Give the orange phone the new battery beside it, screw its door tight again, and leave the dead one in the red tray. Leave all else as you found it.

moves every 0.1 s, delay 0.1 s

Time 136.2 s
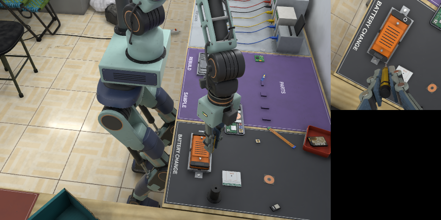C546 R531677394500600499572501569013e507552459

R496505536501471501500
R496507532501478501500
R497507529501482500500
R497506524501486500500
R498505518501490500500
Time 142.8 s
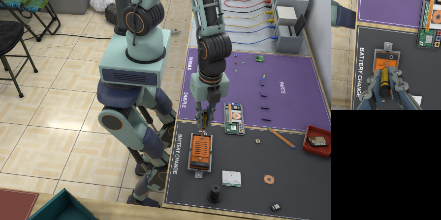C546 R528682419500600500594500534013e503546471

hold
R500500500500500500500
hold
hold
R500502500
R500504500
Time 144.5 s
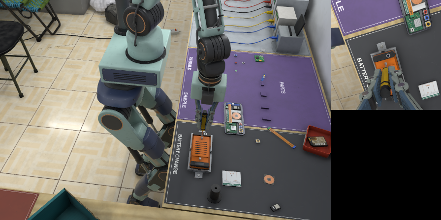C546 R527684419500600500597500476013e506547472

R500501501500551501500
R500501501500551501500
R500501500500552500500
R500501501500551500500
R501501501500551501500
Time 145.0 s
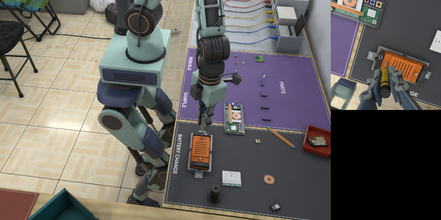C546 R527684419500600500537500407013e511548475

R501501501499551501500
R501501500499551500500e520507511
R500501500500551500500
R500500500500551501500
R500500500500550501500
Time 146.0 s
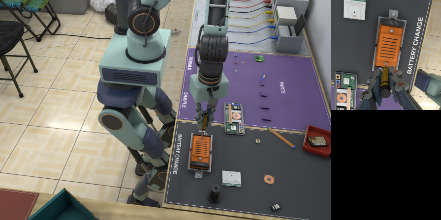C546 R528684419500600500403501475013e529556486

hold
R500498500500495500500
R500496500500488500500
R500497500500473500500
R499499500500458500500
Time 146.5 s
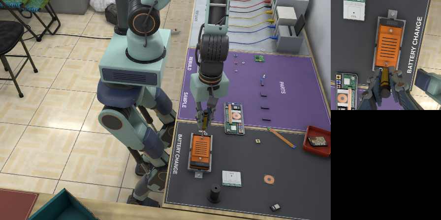C546 R528683419500600500405500470013e528556486

R499500500500449500500
R499499500500447500500
R500499500501445500500
R500500500501444500500
R500500499500444499500
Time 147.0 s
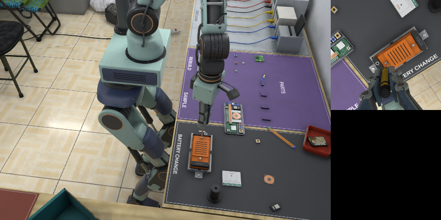C546 R527682419500600500475500403013e516550479

R500500500500446499500
R499500500501445500500
R500500500501445500500
R500499499500445499500
R500499499500446499500
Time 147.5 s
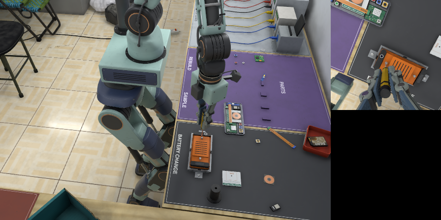C546 R528682419500600500570500429013e508547475

R500500500500445500500
R501500500500445500500
R500500500500444500500
R500500500501445500500
R500500500501445500500
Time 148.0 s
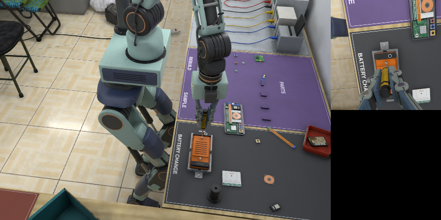C546 R528682419500600500599500514013e504546472

R501500500500445500500
R500500500500445500500
R500500500500444500500
R500500500501445499500
R500500500501445500500
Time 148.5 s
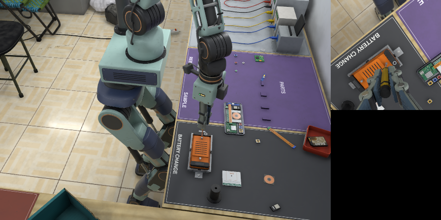C546 R528682419500600500539501592013e500546469

R500500500500444500500
R501500500500445500500
R500500500500445499500
R500499500501445499500
R500499501500445500500
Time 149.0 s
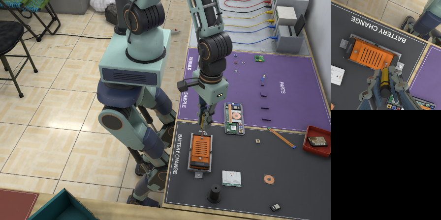C546 R528682419500600500441500581013e497546467

R500500501500444500500
R500500500500445500500
R500500500501448500500
R500500500501458500500
R500500500500471499500
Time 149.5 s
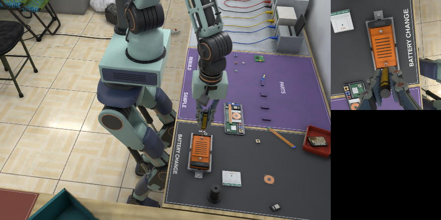C546 R528682419500600500400500493013e494546465

R500500500500485499500
hold
hold
R500501500500500500500
R500503500
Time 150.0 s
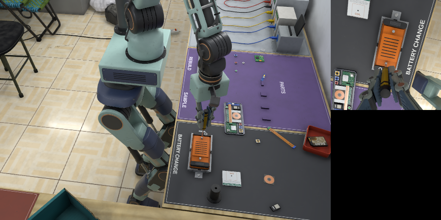C546 R528682419500600500406500466013e493546464

R500504500
R500504500
hold
hold
R500501500500509500500
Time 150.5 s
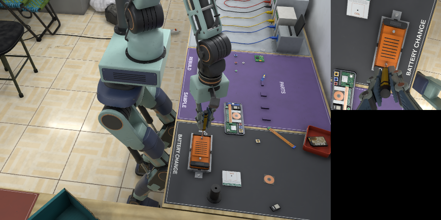C546 R528683419501600500406501466013e493546463

R500501500500521501500
R500501500500536501500
R500501500500548500500
R500501500499554500500
R500501500499555500500
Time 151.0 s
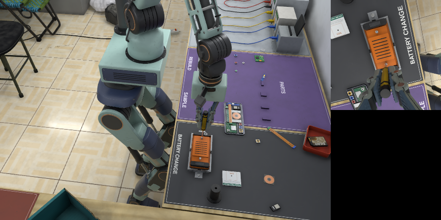C546 R528684419500600500406500533013e496546465

R500501500500555500500
R500501500500554500500
R500501500500554500500
R500501500500555500500
R500501500500555500500
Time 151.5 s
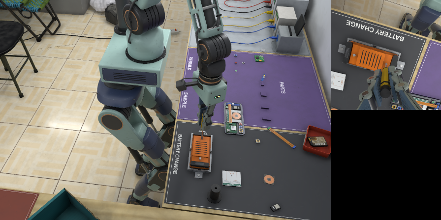C546 R528684419500600500479500598013e499546467

R500501500500554501500
R500501500500555501500
R500501500500555500500
R500501500499554500500
R500501500499555500500
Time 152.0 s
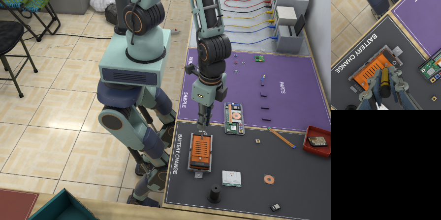C546 R528684419500600500564500577013e502546469

R500501500500555500500
R499501500500554500500
R499501500500555500500
R500501500500555501500e514503508
R500501500500555501500
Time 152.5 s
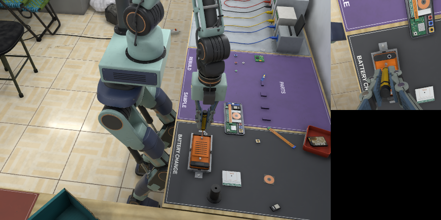C546 R528684419501600500599499486013e506547472

R500501500499554501500
R500501500499555500500
R500501500500555500500
R500501500500555501500
R500501501500555501500
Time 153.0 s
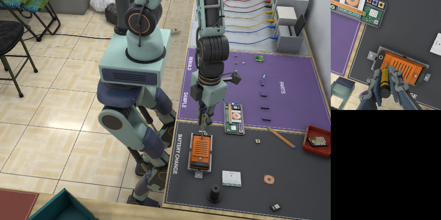C546 R528684419500600501531501405013e515549477

R500501501499555501500
R500501500500554501500
R500501500500555501500
R500500500500555501500
R500500500499554501500
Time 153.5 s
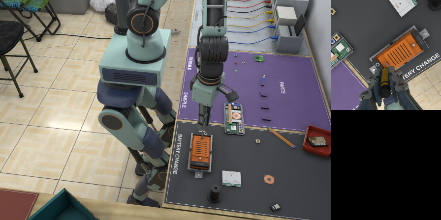C546 R528684419500600501443501418013e522553481

R501500500499552501500
R501500500500542500500
R500500500500528500500
R500500500500514500500
hold
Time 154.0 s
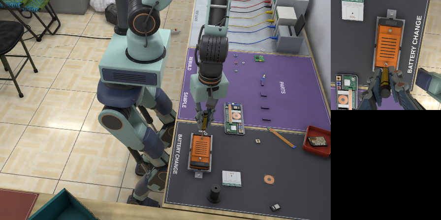C546 R528684419500600500402500479013e533559487

hold
R500498500500495500500
R500496500500488500500
R500497500500473500500
R500499500500458500500
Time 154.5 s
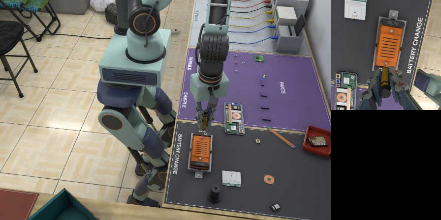C546 R528683419500600500406500466013e531558488

R499499500500449500500
R499499500500446500500
R500500500501445499500
R500500500501445500500
R499500499500444500500
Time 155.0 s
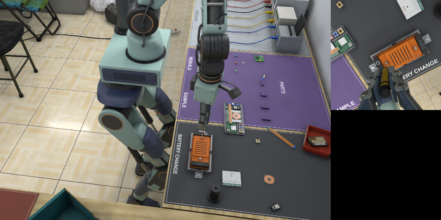C546 R528683419500600500485500401013e518551480

R500500500500445499500
R500500500500444499500
R500499500500445500500
R500499500501446500500
R500500499501445500500
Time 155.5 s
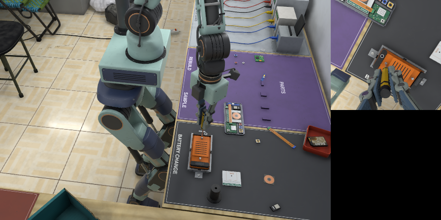C546 R528682419500600500577500436013e510548476

R500500499500445500500
R500500500500446500500
R500500500500444500500
R500500500501445499500
R500500500501445500500
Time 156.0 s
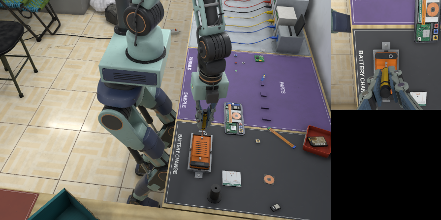C546 R528683419500600500597500523013e505547473

R500500500500445500500
R501500500500445500500
R500500500501445500500
R500500500501444500500
R500500500500445499500
